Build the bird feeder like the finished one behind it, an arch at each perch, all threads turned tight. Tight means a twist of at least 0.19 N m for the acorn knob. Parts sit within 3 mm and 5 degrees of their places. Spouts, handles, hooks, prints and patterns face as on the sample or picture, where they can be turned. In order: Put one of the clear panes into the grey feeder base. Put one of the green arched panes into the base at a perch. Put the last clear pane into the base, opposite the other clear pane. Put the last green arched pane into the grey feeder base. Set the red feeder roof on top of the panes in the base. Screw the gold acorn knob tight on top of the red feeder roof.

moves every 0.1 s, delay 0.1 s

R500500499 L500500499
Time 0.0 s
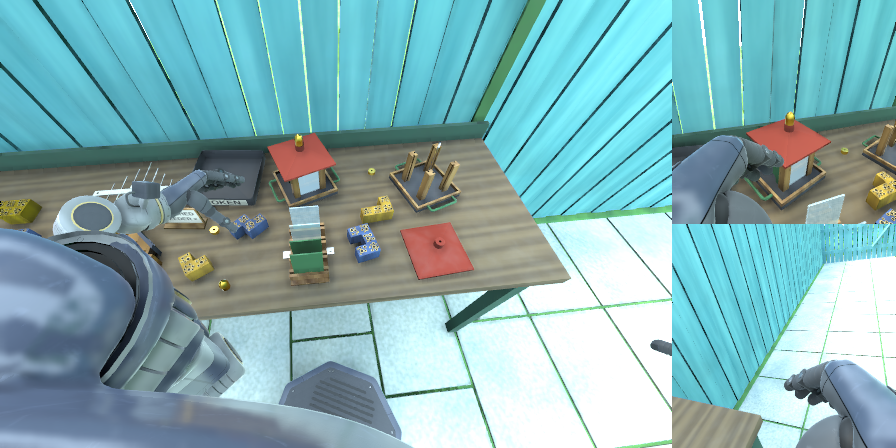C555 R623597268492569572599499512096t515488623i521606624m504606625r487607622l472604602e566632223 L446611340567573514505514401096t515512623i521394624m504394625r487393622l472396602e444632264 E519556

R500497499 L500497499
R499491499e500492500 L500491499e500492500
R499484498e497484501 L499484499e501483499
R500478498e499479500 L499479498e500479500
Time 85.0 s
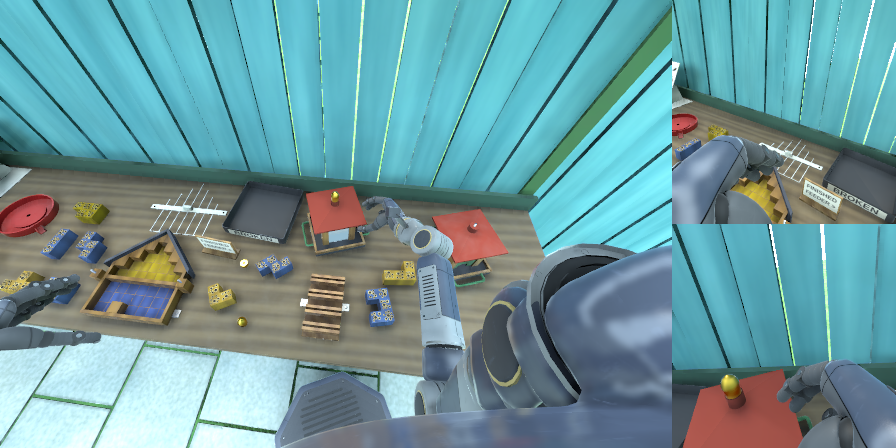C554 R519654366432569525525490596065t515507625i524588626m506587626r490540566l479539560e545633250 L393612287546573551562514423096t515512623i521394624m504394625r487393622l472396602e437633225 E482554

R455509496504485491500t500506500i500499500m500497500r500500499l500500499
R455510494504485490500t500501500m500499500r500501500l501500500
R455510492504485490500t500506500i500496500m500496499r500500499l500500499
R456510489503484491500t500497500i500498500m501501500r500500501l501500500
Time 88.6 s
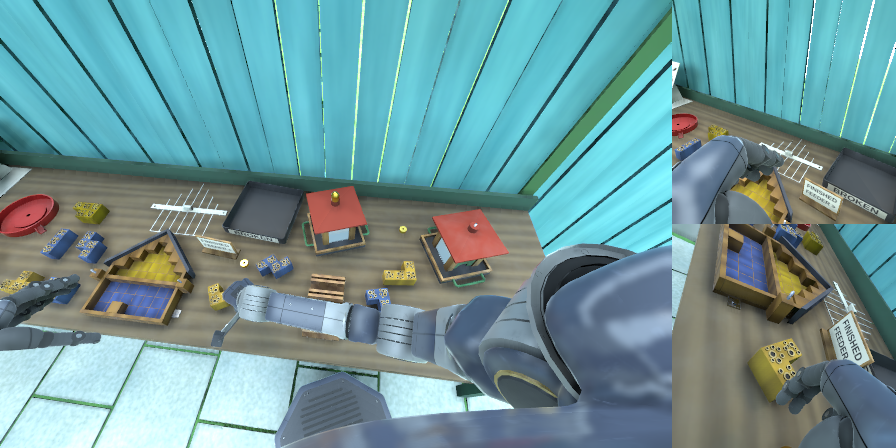C554 R434692314500600500423500564062t515508625i524585626m506585625r490540566l479539559e531629280 L393612287546573551562514423096t515512623i521394624m504394625r487393622l472396602e437633225 E482554

R507500510501513500500
R506500507501510500500
R504499504500506500500
hold
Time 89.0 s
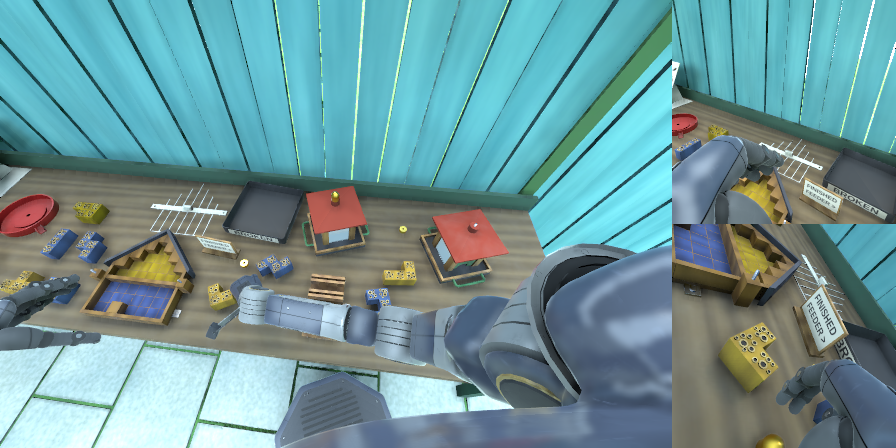C554 R437692318500600500437500578062t515508625i524585626m506585625r490540566l479539559e530629280 L393612287546573551562514423096t515512623i521394624m504394625r487393622l472396602e437633225 E482554

hold
hold
R505504505t500508500i500492500m500492500
R507510509t500512500i500489500m500488500
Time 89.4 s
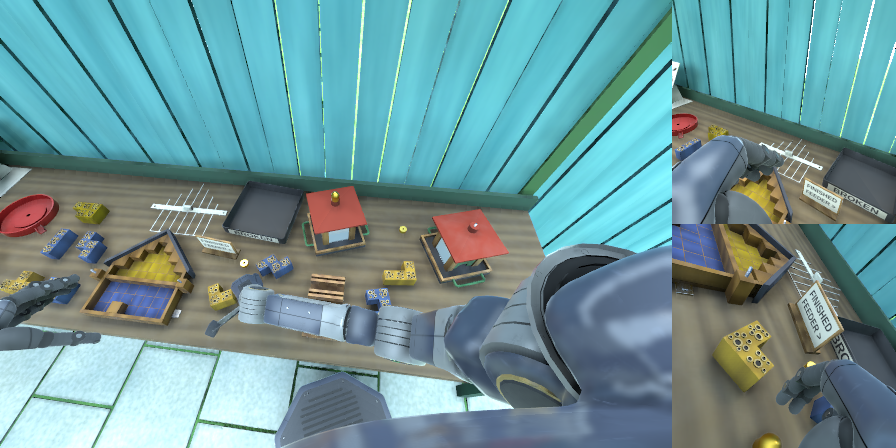C554 R437692319500600500438500579062t515508625i524585626m506585625r490540566l479539559e530629280 L393612287546573551562514423096t515512623i521394624m504394625r487393622l472396602e437633225 E482554

R506520508i500489500
R504526504t500504500i500499500m500498500
R502523501i500498500m500498500
R501515500t500501500i500497500
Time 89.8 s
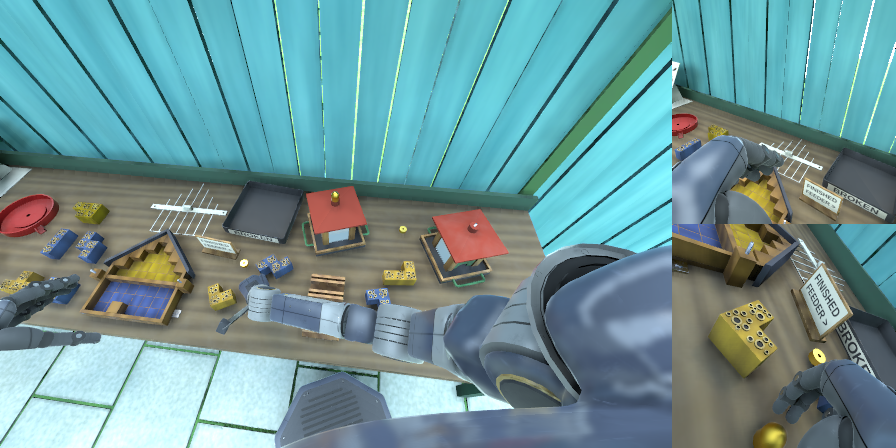C554 R439702322500600500439500579041t515519625i524575626m506575625r490540566l479539559e529628280 L393612287546573551562514423096t515512623i521394624m504394625r487393622l472396602e437633225 E482554

R501506499t501507499i499493499m500495499r500500498l500500499
Rt500503500i500498500m500499500r500500499l499500500
Rt500501500i500501500r500500501
Rr500500501l500500501
Rt500503500i500495500m500496500
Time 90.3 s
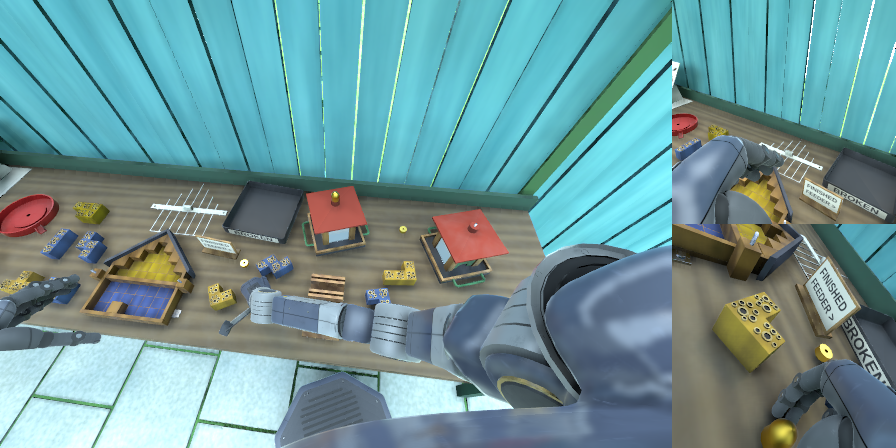C554 R439704322500600500439500579035t515522624i524572626m506572625r490540566l478539559e528628281 L393612287546573551562514423096t515512623i521394624m504394625r487393622l472396602e437633225 E482554

Rt500505500
R501500499t500505500i500494500m500495500
Rt500505500i500494500m500496500
Rt500504500i500494500m500496500
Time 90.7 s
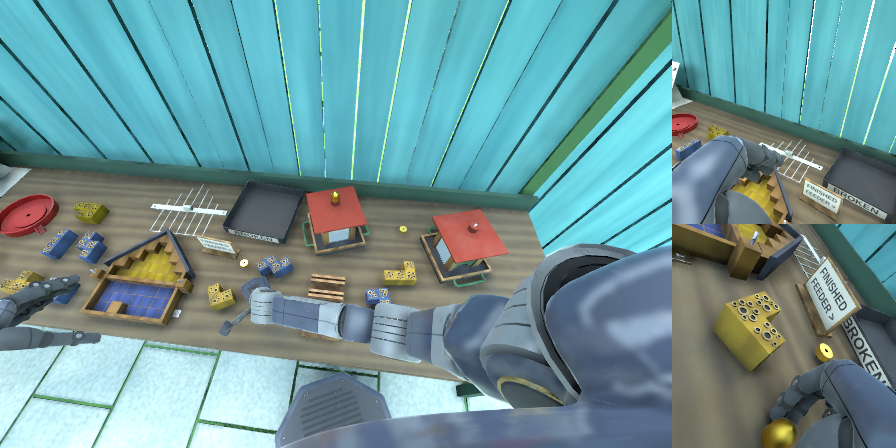C554 R440705322500600500439500579025t515526624i524566626m506568625r490540566l479539560e528628281 L393612287546573551562514423096t515512623i521394624m504394625r487393622l472396602e437633225 E482554

Rt500505500i500494500m500496500
Rt499500500i500499500m500496501
Rm500496500
Rt500500499m500495500
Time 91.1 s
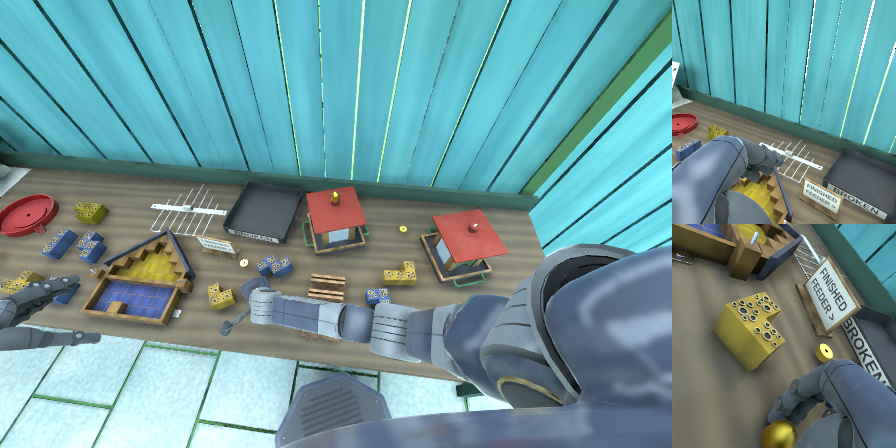C554 R439705322500600500439500579020t515528625i524563626m506563626r490540566l479539560e528628281 L393612287546573551562514423096t515512623i521394624m504394625r487393622l472396602e437633225 E482554

hold
Rt501507499i500495499m500499499l500500499
Rt501512497i499493498m500498498r500500497l500500497
Rt501514497m500497498l501500497
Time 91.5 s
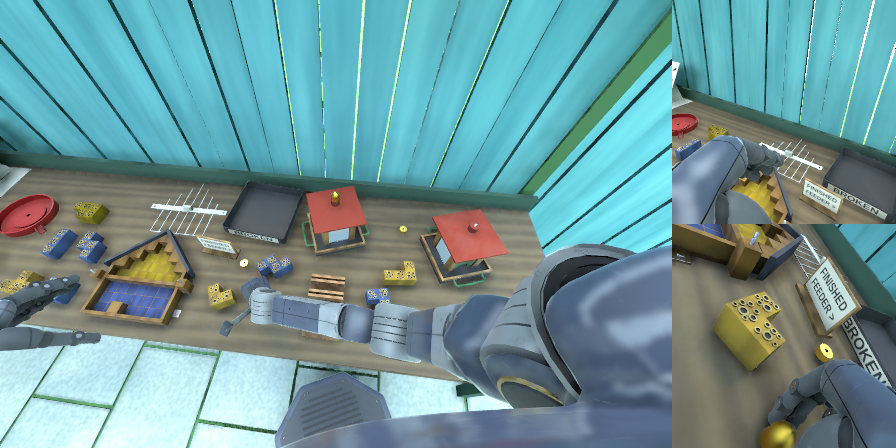C554 R439705322500600500439500579018t515528624i524562626m506560625r490540566l479539559e528628281 L393612287546573551562514423096t515512623i521394624m504394625r487393622l472396602e437633225 E482554

Rt501511497r500500497
Rr500500497l501501498
Ri499493498r500500497l501500498
Rr500500497l500500498
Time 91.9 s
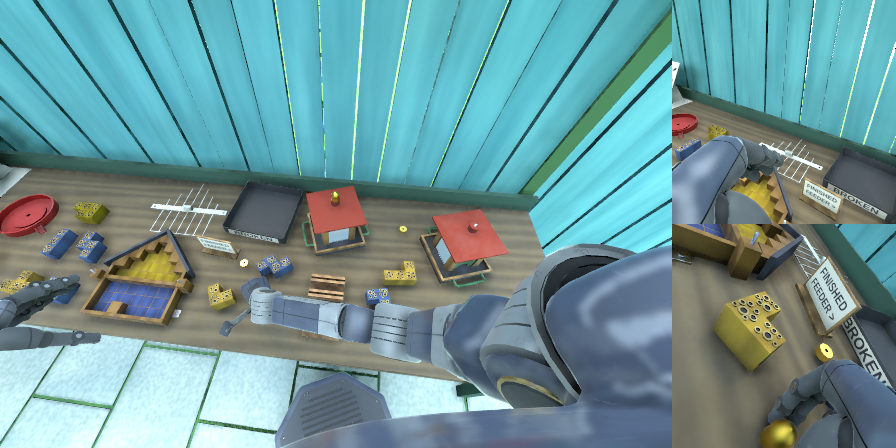C554 R439705322500600500439500579017t514530624i524562626m506561625r490540562l479540556e528628281 L393612287546573551562514423096t515512623i521394624m504394625r487393622l472396602e437633225 E482554

R501498500r500500497l500500498
R501491500
R501480500r500501497l500501498
R502466500
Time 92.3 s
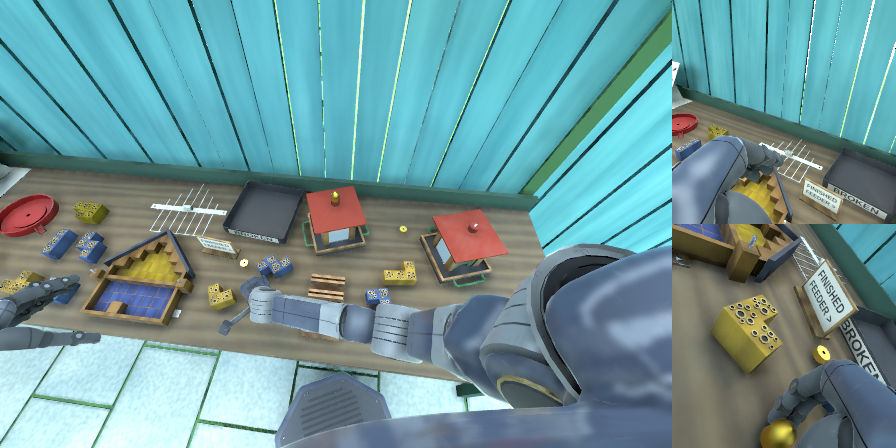C554 R440702322500600500439500579017t514530624i524562626m506561625r490540559l479540554e529628281 L393612287546573551562514423096t515512623i521394624m504394625r487393622l472396602e437633225 E482554

R505455503
R517458513500498500500t502512497i498492497m500495498r499501499l500501498
R530466524500495500500t502514497i498491497m500494498
R538474529500494500500t502514496r500501499
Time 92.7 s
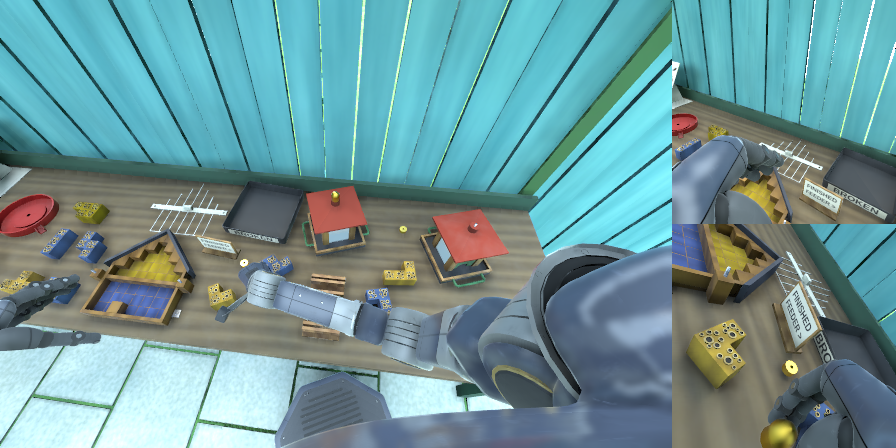C554 R445685326500600500437500577016t514530624i524561626m506560625r490541557l478541551e535630279 L393612287546573551562514423096t515512623i521394624m504394625r487393622l472396602e437633225 E482554

R540478531500493500500r500502499
R541481531500493499500
R542483530500493499500
R543484529500492500500
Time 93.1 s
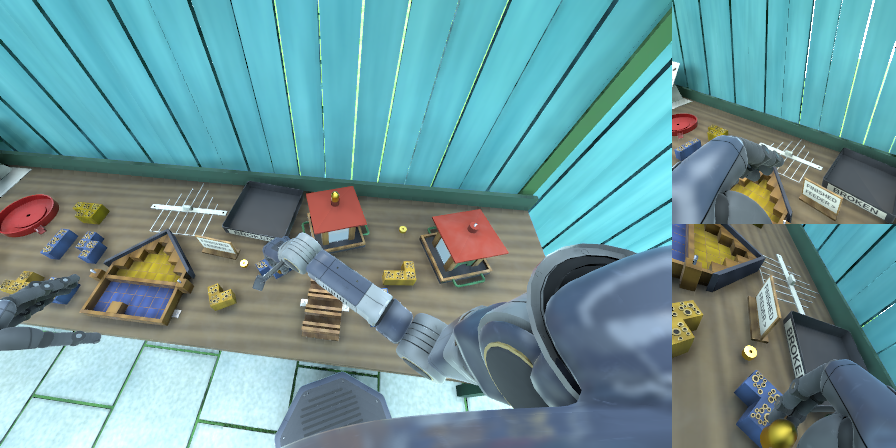C554 R462675339500600500429500571016t514530624i524562626m506560625r490543556l478542551e542632275 L393612287546573551562514423096t515512623i521394624m504394625r487393622l472396602e437633225 E482554

R544484529500492500500
R546485527500493500500
R547486526501493500500
R548486524501493499500
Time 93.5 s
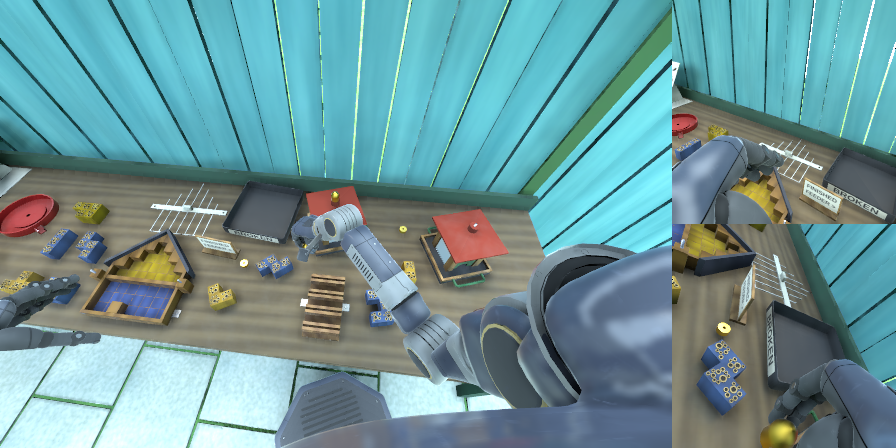C554 R482669352499600499422500562016t514530624i524562626m506560625r490543556l478542551e546632274 L393612287546573551562514423096t515512623i521394624m504394625r487393622l472396602e437633225 E482554

R548487522500493499500
R549487520500492500500e511496515
R550488519500492500500
R551488517500493499500
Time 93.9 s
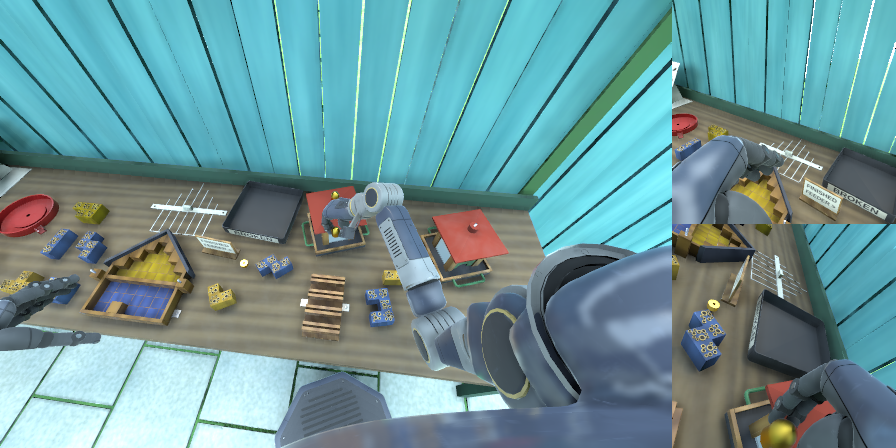C554 R503663362499600500415500553016t514530624i524562626m506560625r490543556l478542551e549631279 L393612287546573551562514423096t515512623i521394624m504394625r487393622l472396602e437633225 E482554

R552488514500493499500
R552489511500493500500
R553489510500493500500
R553489508500493500500
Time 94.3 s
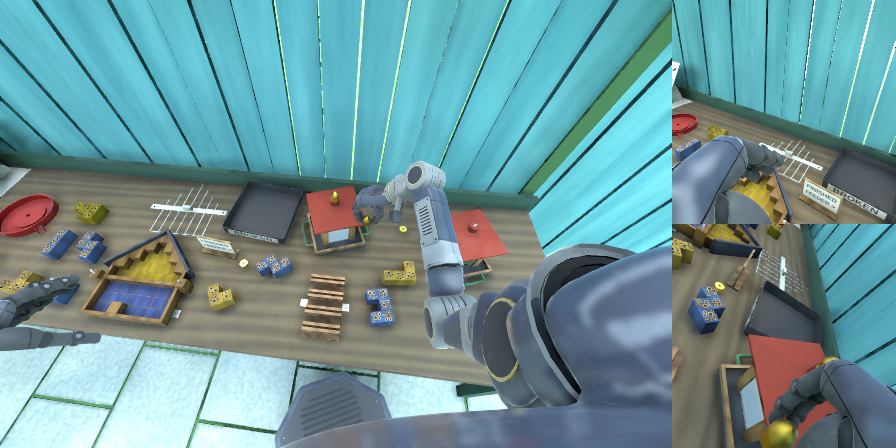C554 R526658368499600500410499544016t514530624i524562626m506560625r490543556l478542551e554628285 L393611287546573551562514423096t515512623i521394624m504394625r487393622l472396602e437633225 E482554

R553490505500493499500
R554491503500493499500
R554491501500493500500
R554491499499493500500
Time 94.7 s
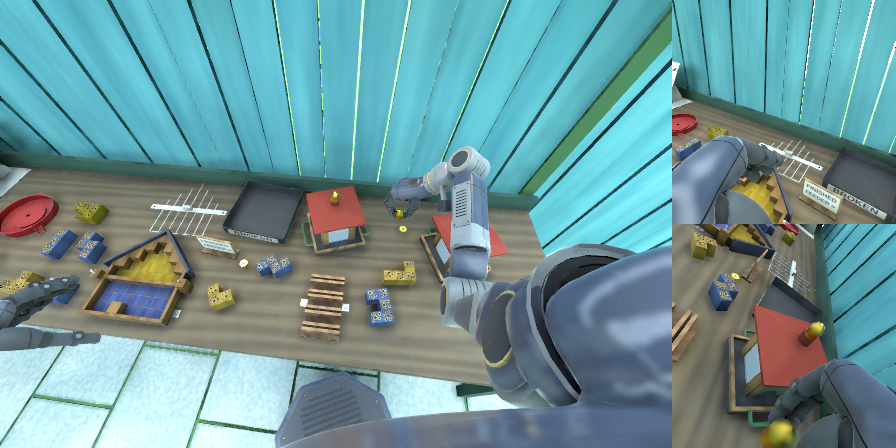C554 R550654370500600500406500533016t514530624i524562626m506560625r490543556l478542551e562624292 L393611287546573551562514423096t515512623i521394624m504394625r487393622l472396602e437633225 E482554

R553491497499493499500
R553492495500493499500
R554494494500493500500
R554494493500493500500
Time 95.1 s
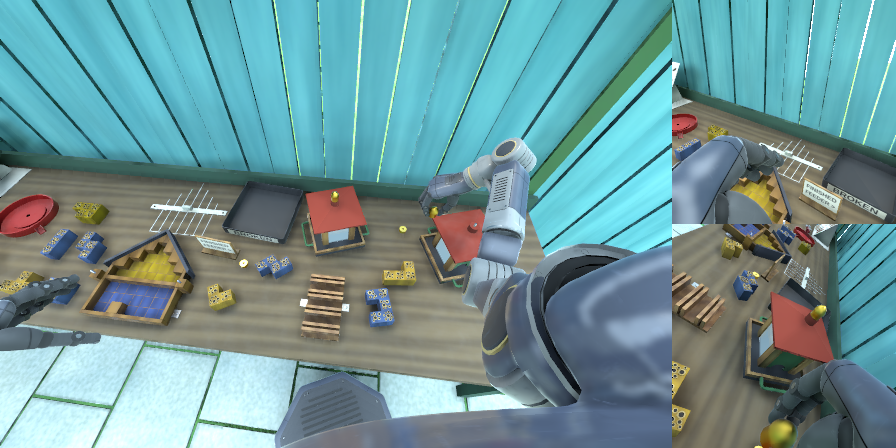C554 R573651369500600500403500523016t514530624i524562626m506560625r490543556l478542551e572617297 L393611287546573551562514423096t515512623i521394624m504394625r487393622l472396602e437633225 E482554

R553495491500493499500
R551498490500494499500
R547501490500496499500
R532507493500498500500
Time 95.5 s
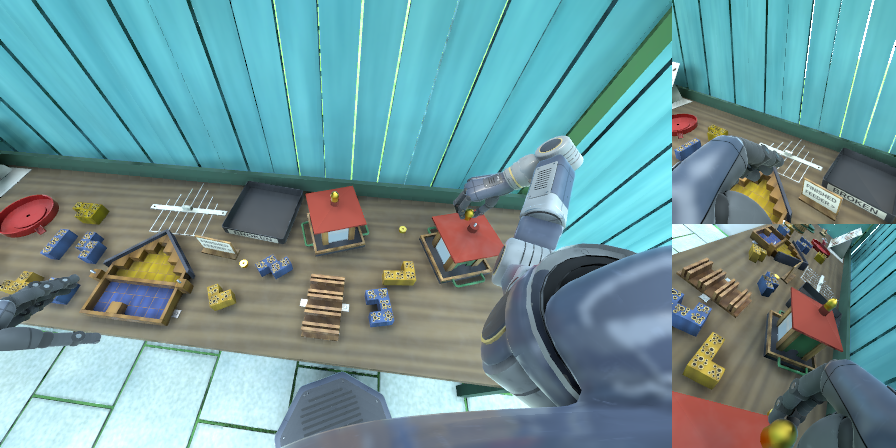C554 R597650365500600500401500514016t514530624i524562626m506560625r490543556l478542551e584607301 L392611287546573551562514423096t515512623i521394624m504394625r487393622l472396602e436633225 E482554

R515511496500499500500
R503507498
R499501499
hold
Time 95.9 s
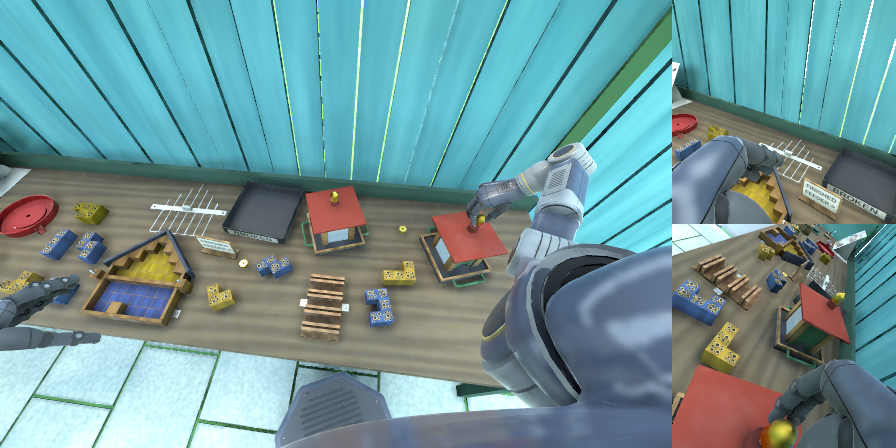C554 R603654364499600499401499512016t514530624i524562626m506560625r490543556l478542551e588602303 L392611287546573551562514423096t515512623i521394624m504394625r487393622l472396602e436633225 E482554

hold
hold
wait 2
R498498498
hold
